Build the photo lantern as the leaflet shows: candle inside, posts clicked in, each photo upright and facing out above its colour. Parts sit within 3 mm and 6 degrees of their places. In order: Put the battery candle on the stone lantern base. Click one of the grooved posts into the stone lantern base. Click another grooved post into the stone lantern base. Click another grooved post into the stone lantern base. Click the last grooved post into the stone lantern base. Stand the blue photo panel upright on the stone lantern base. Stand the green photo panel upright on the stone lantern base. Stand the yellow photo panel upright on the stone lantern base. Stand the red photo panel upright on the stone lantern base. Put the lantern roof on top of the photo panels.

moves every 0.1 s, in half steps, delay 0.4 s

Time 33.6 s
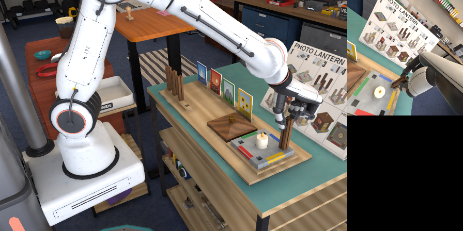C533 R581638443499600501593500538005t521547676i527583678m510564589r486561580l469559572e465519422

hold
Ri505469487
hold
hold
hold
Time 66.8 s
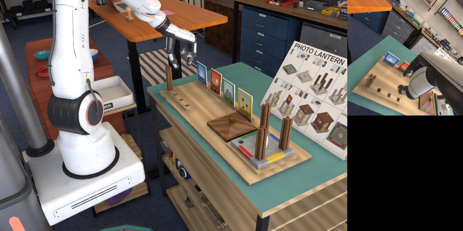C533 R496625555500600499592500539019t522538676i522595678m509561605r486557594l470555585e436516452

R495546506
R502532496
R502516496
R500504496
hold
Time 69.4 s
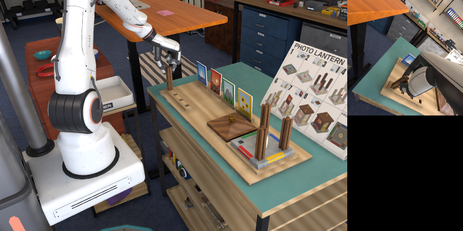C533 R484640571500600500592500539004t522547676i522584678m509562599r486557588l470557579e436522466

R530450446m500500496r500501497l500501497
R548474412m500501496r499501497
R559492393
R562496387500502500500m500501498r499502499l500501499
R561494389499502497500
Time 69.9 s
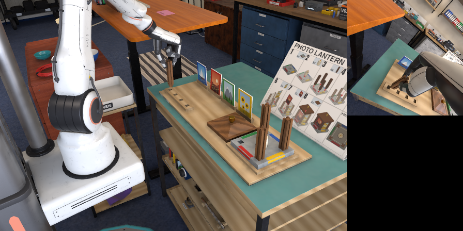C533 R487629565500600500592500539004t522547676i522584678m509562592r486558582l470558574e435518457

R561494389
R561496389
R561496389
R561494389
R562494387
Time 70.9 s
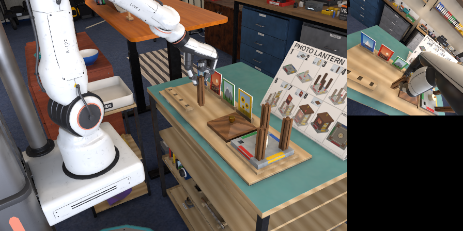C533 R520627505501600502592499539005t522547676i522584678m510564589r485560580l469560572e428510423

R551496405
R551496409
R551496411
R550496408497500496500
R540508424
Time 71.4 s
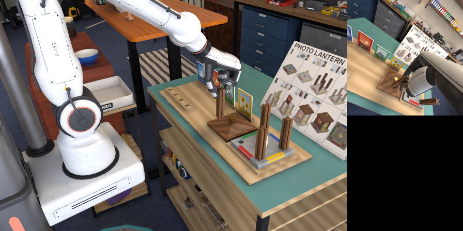C533 R535626477501600502592498538005t522547676i522584678m510564589r486561579l469560572e425510420

R525526452
R513532477
R503522493
R498510499
R497504501
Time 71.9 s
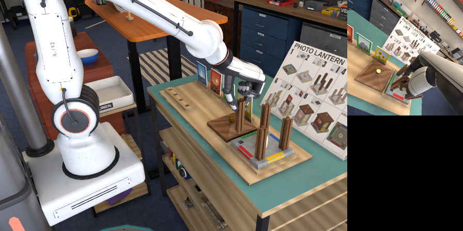C533 R546628456502600502592497538005t522547676i522584678m510564589r486561579l469560572e430510421

hold
hold
hold
hold
hold
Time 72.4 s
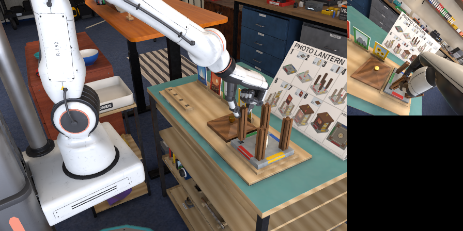C533 R547631455503600501592497538005t522547676i522584678m510564589r486561579l469560572e432510422

hold
R498506499502498501500
R498512499
R500512500501498503500
R500510500
R498512499
R498514499
R498508499
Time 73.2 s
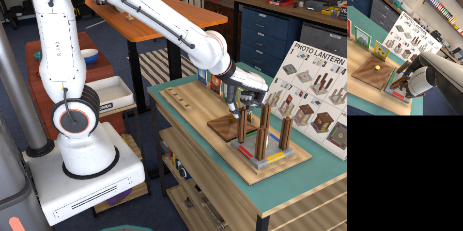C533 R546633455502600502592498539005t522547676i522584678m510564589r486561579l469560572e434510422

hold
hold
hold
R500502500t503524492i504478492
R500508500t504531488i505470487
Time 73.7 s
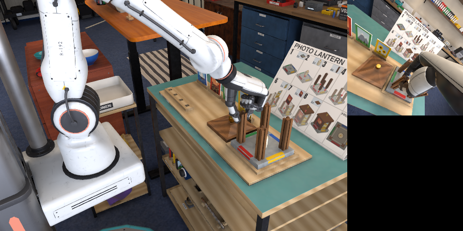C533 R546636455501600502592498540005t522547676i522584678m510564589r486561579l469560572e436510422

R500516500t504532488i505469487
R498520499t504532488i506468487
R497522501
R496518500t503532488
R496510500
R496502500
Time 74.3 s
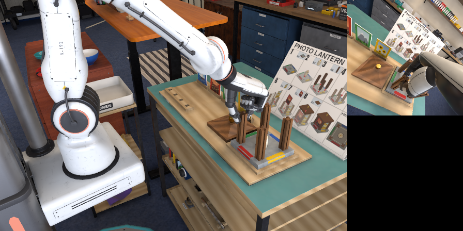C533 R547637455502600502592497539004t522548676i522584678m510564589r486561579l469560572e437510422

R497496501
R498494499
R498494499
hold
hold
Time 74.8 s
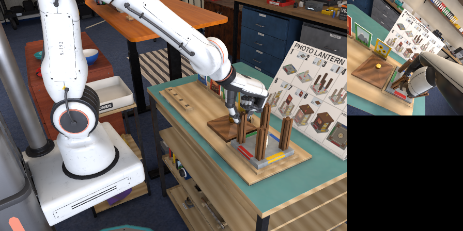C533 R546637455502600502592498539004t522548676i522584678m510564589r486561579l469560572e436510422

Rt501484500i499506500m498500507
Rt504483500m499500507
R498494499t506482500i499506500m499500507
Rt500485500i499507500m500501507
Rt497496500i503504500m500501507
Rt496501500m500501507
Ri504500500m500502507
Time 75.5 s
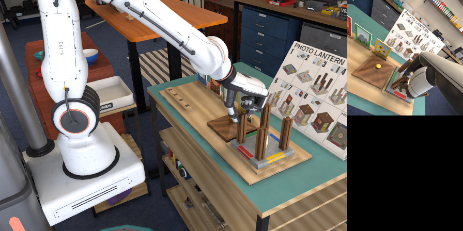C533 R546636455502600502592498539019t524535676i522589678m509563595r486561579l469560572e436510422

Rt499503500i504500500m500501506
Ri504500500m500500505
Ri503500500m500498504
Rm500498503
Rm500498503
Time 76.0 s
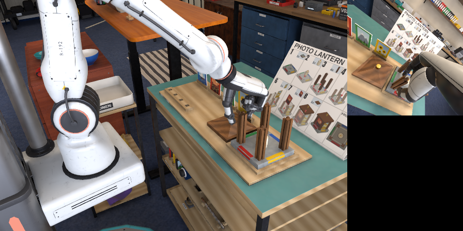C533 R546636455501600502592498540028t522529676i526593678m509565606r486561579l469560572e436510422

R500496500m500498504
R498474499
R498450499m500499504
R498442499m500499504
R499450497m500499504
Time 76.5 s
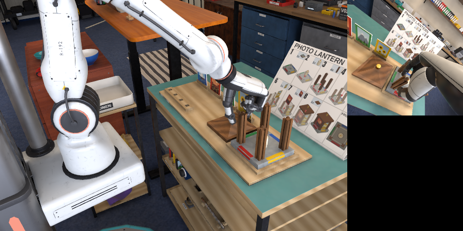C533 R546636455501600502592498539025t522531676i530593678m509562614r486561579l469560572e436510422

R501464498m500499504
R500480500m500499504
R498492499m500499504
Rm500499504
Rm500499504
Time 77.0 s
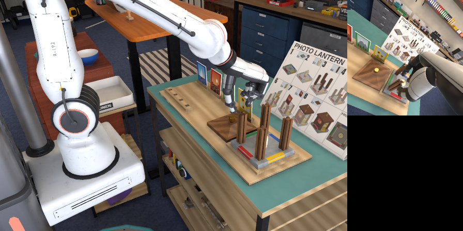C533 R546623455502600502592497540024t522531676i530593678m509560620r486561579l469560572e428510421

R500500500m500499504
Rm499499504
Rm499499504
Ri501494500m500499504
Rm500500504
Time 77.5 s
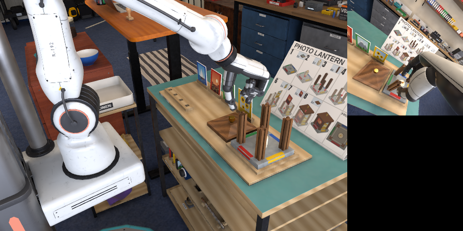C533 R546622455501600502592498540024t522531676i530593678m508558627r486561579l469560572e427510421

Ri501494500m500500504
Ri500492499m500500504
Ri499492499m500500504
Ri499491498m500500504
Ri499490497m500500504
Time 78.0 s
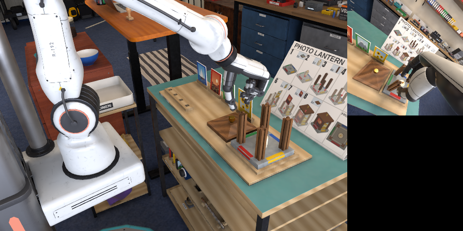C533 R546622455501600502592498540020t522531676i531588678m508557634r486561579l469560572e428510421

Ri499491497m500500504
Rm500500504
Rm500500504
Rm500501504
Rm500501504
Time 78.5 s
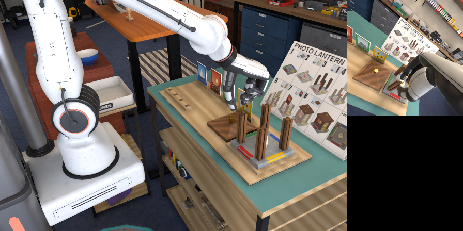C533 R546622455501600502592498540012t522531676i529573675m508557641r486561579l469560572e428510421

Rm500501504
R498500514m500501504
R495502540499500502500m500501504
R488504572498498504500m499501504
R484506601498498504500m499501504
R479508620498498504500m500501504
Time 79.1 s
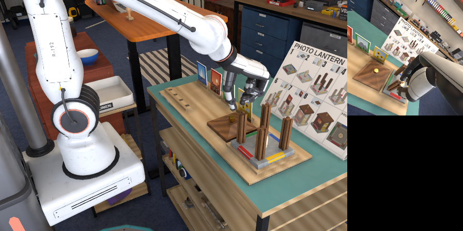C533 R546622457501600502592498540012t522531676i529571674m508559649r486561579l469560572e428510421

R479506629498496504500m500501504
R478506631497496505500m500501504
R479506629499498506500m500502504
R479508629500498504500m500502504
R478508631500496504500m500502504
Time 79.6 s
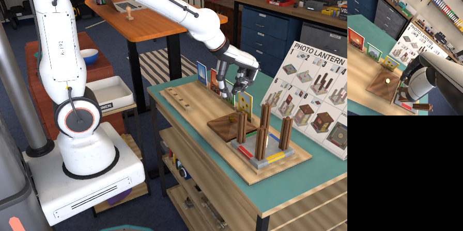C533 R542624484498600499591503542013t522531676i529571674m507561656r486561579l469560572e435510425

R477508629500496504500m500502504
R478506627500498504500m500502504
R479506629500498504500m499502504
R478506627500496504500m499502504
R478508627502496505500m500502504
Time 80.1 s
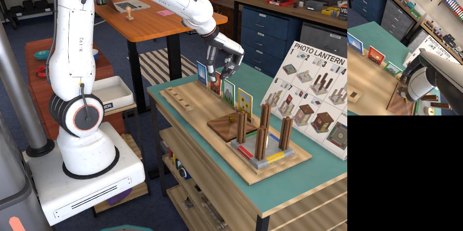C533 R537627520492600495589509544014t522531676i529571674m507564663r486561579l469560572e447514440

R480506628502496505500m500503504
R481506626500496504500m500502502
R480506628500498504500
R482516613500498504500
R486532591501498503500
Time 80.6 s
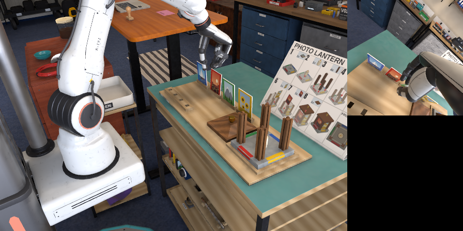C533 R531629556488599493587515546016t522531676i529571674m507567670r486561579l469560572e455526462

R492546556
R497550521
R498540499
R497522492504500502500
R495508491
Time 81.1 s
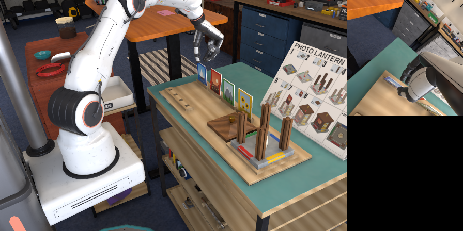C533 R527637584484598490586519547017t522531676i529571674m506568670r486561579l469560572e461545482

hold
hold
hold
hold
hold
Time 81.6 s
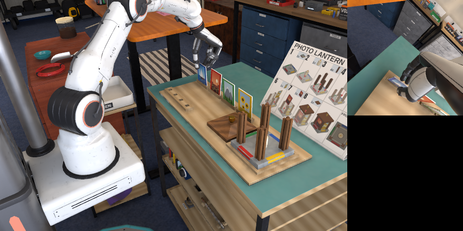C533 R526643584484598491586519548017t522531676i529571674m506568670r486561579l469560572e461545483

hold
R503496495
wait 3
Rt497509502i500495497m500497497
Rt498516500
Rt500519499i500495497
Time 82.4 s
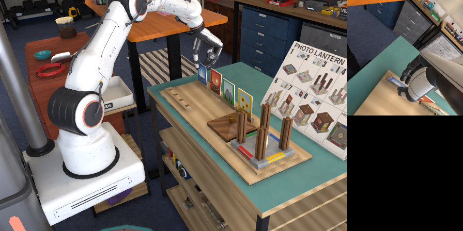C533 R527643584484598491586519548017t522531676i529571674m506568670r486561579l469560572e461545482

Rt503523496
Rt504523495i500497498
Rt504525492i500495496
Ri500491495m501498500
Ri499488493m501496499
Rt503521493i498488494m501493498
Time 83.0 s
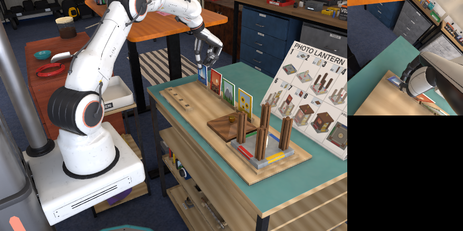C533 R527643584484598491586519548000t520548677i529568672m506566668r486561579l469560572e461545482

Rm500491496
hold
hold
R497482496
R497464496
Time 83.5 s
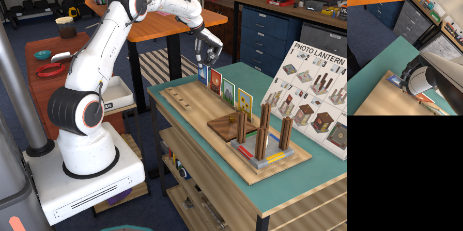C533 R527643584484598491586519548000t521550676i529569671m507568670r486561579l469560572e461545482

R497442496
R500428496
R504408486500506500500
R507392475500514500500
R512388459500526500500
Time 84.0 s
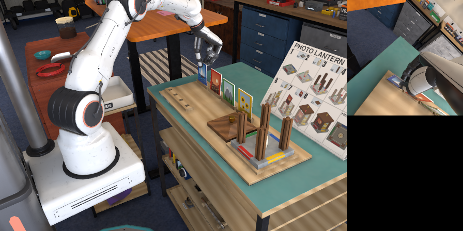C533 R526638584484598491586519548000t521550677i528569671m507567670r486561579l469560572e460543481

R518402447499536502500
R525438428499546502500
R531470411499556502500
R534490403499562502500
R533496405499564502500
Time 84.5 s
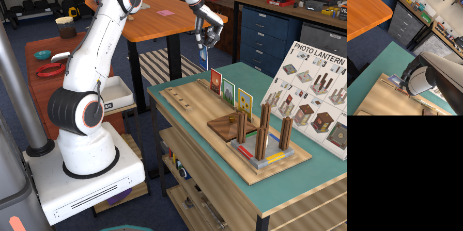C533 R528612578483598495592518535000t521550677i528569671m507567670r486561579l469560572e458535474

R534500403497564501500
R532500403496564503500
R532500404497562501500
R532500404497562501500
R532500403499564502500
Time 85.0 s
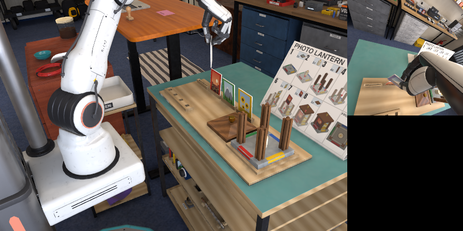C533 R536606555482598507596519482000t521550677i528569671m507567670r486561579l469560572e457528465

R532502404499562502500
R532500404497562501500
R532500403497564501500
R531500406499564502500
R530500404497564501500
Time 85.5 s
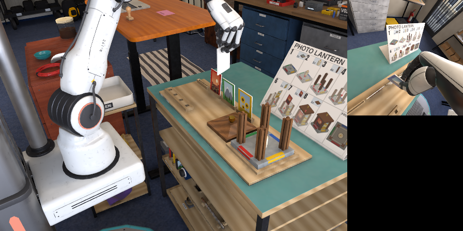C533 R545606530488598518569521431000t521550677i528569671m507567670r486561579l469560572e459526459

R530500404497564501500
R531498406500564500500
R531496406500564500500
R531494406499564502500
R530490408497562501500
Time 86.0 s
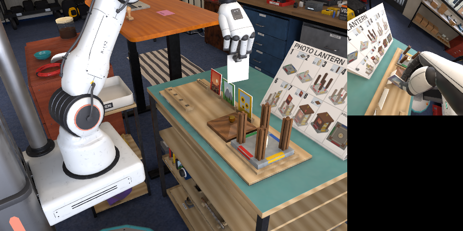C533 R554606505500598522517522404000t521550677i528569671m507567670r486561579l469560572e466526454

R529488410498562499500
R529486410500564500500
R529486410500562500500
R530486412500560500500
R526490422500554500500
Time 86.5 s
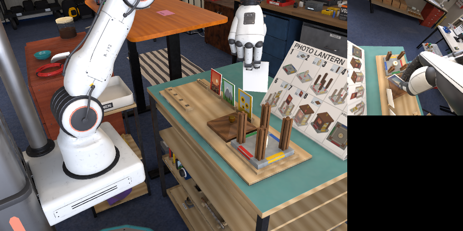C533 R563603480513597519460522411000t521550677i528569671m507567670r486561579l469560572e474529448

R518502442498540499500
R511516463498526499500
R502518486
R500512496
R498504499500500500500
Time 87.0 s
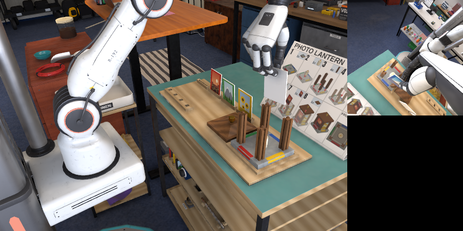C533 R571600458521597509420523445000t521550677i528569671m507567670r486561579l469560572e484534440

hold
hold
hold
hold
R496500500
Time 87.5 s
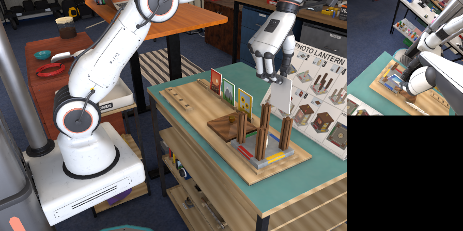C533 R572604455522597507415522452000t521550677i528569671m507567670r486561579l469560572e485535440

hold
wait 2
R496504503498498504500
R497510507497494507500
R499512506
R499510502
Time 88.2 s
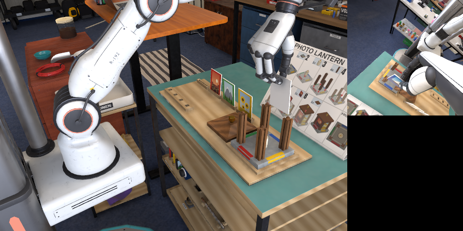C533 R572604455522597507416522451000t521550677i528569671m507567670r486561579l469560572e485534440

R496506500
R496506500
R497504501
R497502501
R498508499502500501500
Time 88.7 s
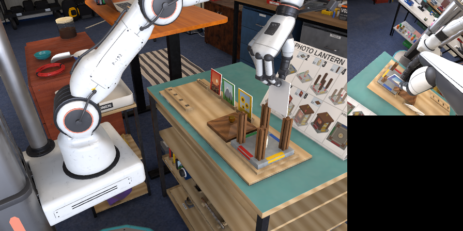C533 R572607456518598506416519449000t521550677i528569671m507567670r486561579l469560572e487537441

R500518496505500503500
R502532490507500503500
R503546488507500503500
R501560494
R499570497
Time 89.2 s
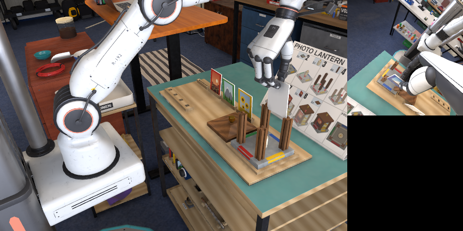C533 R571610456517598508416519449000t521550677i528568671m507567670r486561579l469560572e487537441

R498568499
R496562498
R496546498
R498532499
R498520499
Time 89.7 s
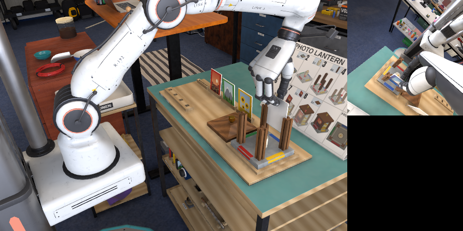C533 R572627455516598511415519450000t521550677i528569671m507567670r486561579l469560572e490540440

R498512499
R498504499
hold
hold
Rt502485500i500504503m500503501
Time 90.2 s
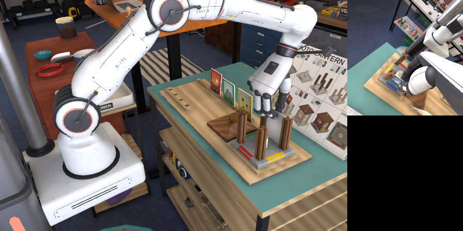C533 R572636455516598511416519450000t521550677i528569671m507567670r486561579l469560572e491541440

Rt505485500m499504502
Rt506484500i500505503m499506503
Rt499483500i500503502m500502501
Rt496492500i501500500m500498499
Rt496498500i501498500
Rt498503500i501497499m500498499
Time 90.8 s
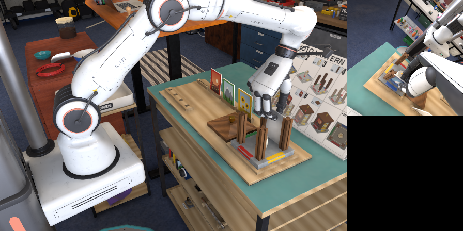C533 R572636455516598511416519450011t525538677i528572674m506570671r486561579l469560572e491541440

hold
hold
R495474497i500499500
R490448498500498500500
R489430506500488500500
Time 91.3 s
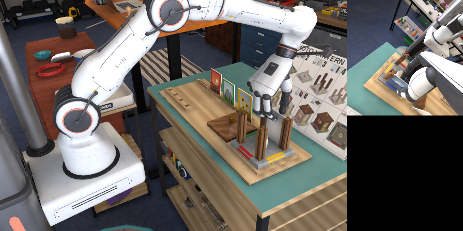C533 R572636455516598511416519450019t522530677i529571674m506569670r486561579l469560572e491541440

R491432520500474500500
R489458543498450499500
R483492560497428501500
R480508570497418501500
R482508571498418499500
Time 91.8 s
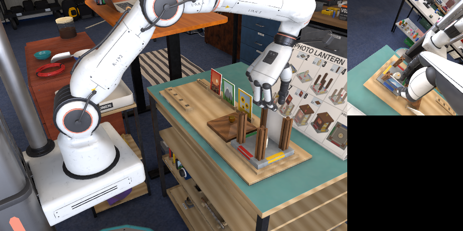C533 R570623457515598513421520442018t522530677i529570674m506569670r486561579l469560572e486536441

R480506570498420499500
R480506570498418499500
R482506571500418500500
R482508571501418498500
R482508571501418498500
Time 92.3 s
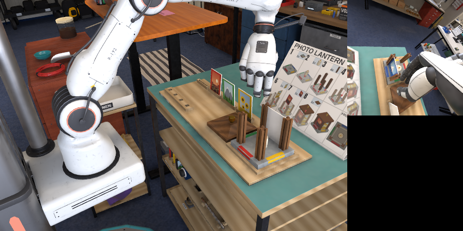C533 R566624475503598519481519404018t522530677i529570674m506569670r486561579l469560572e476531448

R481506573501418498500
R481506573501420498500
R479506572503420499500
R479508572503418499500
R481506573504418497500
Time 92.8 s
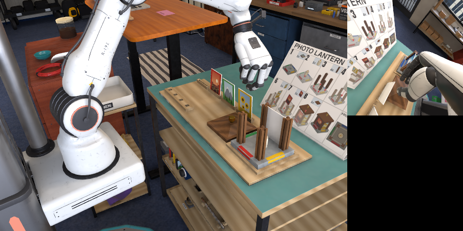C533 R561626495488598514556519419018t522530677i529570674m506569670r486561579l469560572e466525451

R479508572503418499500
R479508574504418500500
R479508572504420500500
R482508567504424500500
R484524557504436500500
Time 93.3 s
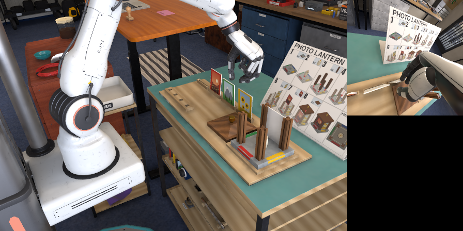C533 R555629515481598501597519482018t522530677i529570674m506569670r486561579l469560572e461523451

R489540541504454500500
R494550522506474501500
R496550505506492501500
R494536495
R493518492
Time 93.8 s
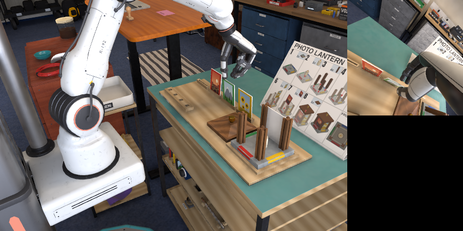C533 R551635532484598489588520544018t522530677i529570674m506569670r486561579l469560572e464526455

hold
hold
hold
hold
hold
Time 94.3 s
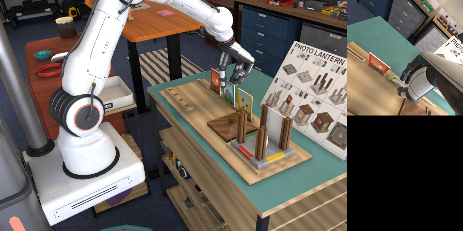C533 R550643532484598491586519548018t522530677i529570674m506569670r486561579l469560572e465527456

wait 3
Rt499514500i500496497m501497497
Rt499518499
R499498497t500519498i500496497
Rt502520497i500497498
Rt502519496i499495496
Rt501519496i498493496m499499500
R499500497i499489494m499497499
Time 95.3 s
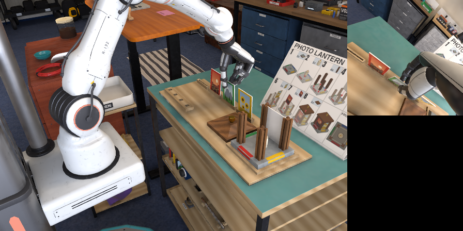C533 R550643532484598491586519548001t521544676i529567672m507566668r486561579l469560572e465527456

Ri500488493m500494498
Rt501517495m501492497
Rm501491495
hold
hold
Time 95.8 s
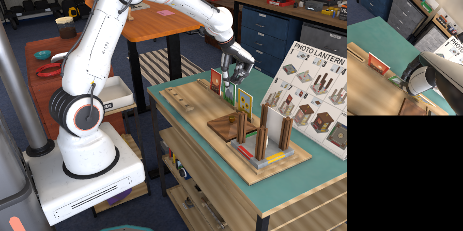C533 R550643532484598491586519548000t521550677i529569672m506568669r486561579l469560572e465527456

R499484497
R497466496
R497444496
R498430495
R502408486500506500500
